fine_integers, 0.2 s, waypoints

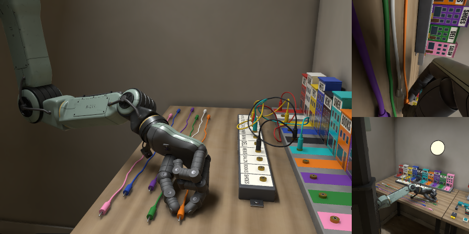R 269 -571 15, -50 -69 -53, 78 -62 7, 0, tips 19 45 147, 22 70 148, 8 53 83, -13 49 74. Base. Camera 12 -1022 330, 46 84 -28, 88 -48 -1
26868,-57119,1488,21757,10013,-11638,0,1888,4472,14655,2173,6971,14810,801,5278,8280,-1343,4857,7438,0,0,0

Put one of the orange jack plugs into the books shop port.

27436,-57134,4475,22393,9942,-10975,0,2034,5134,14441,2273,6271,14610,801,5278,7880,-1343,4958,7138,0,0,0
